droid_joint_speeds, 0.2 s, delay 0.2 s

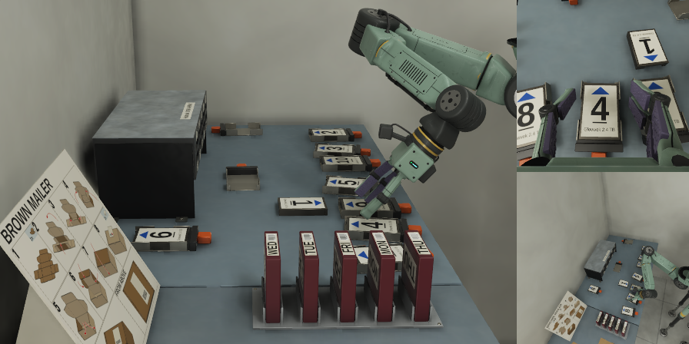R joints 13 107 -93 142 -115 97 124, 538 274 62, 64 8 -77, 12 -99 0, 81. Torso joints 617. Base. Camera 437 1551 549, 23 -92 -32, -97 -24 0

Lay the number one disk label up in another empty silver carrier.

[0.87, -0.02, 0.09, -0.19, -0.14, -0.70, -1.07, 0.32, 0.004, 0.000, 0.000, 0.00]
